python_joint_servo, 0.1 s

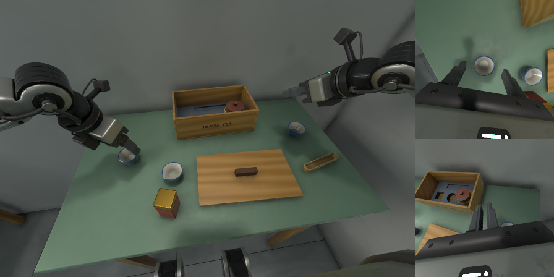R joints 73 86 -74 125 -110 43 25, 473 -295 159, 71 29 -64, 37 -93 0, 10. L joints 79 55 -82 120 -105 80 35, 422 174 75, 23 -13 -97, -50 -86 0, 80. Torso joints 326. Base. Head -9 49. Camera 117 -12 416, 65 -10 -75, -15 -99 0
right.servo_j([1.282, 1.510, -1.297, 2.184, -1.919, 0.744, 0.432])
right.gripper.move(0.010)
left.servo_j([1.380, 0.955, -1.432, 2.100, -1.827, 1.396, 0.619])
left.gripper.move(0.080)
torso.move(0.326)
base.move(0.000, 0.000, 0.000)
head.move(-0.149, 0.851)

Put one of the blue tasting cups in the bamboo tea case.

left.servo_j([1.365, 0.956, -1.439, 2.098, -1.845, 1.382, 0.620])
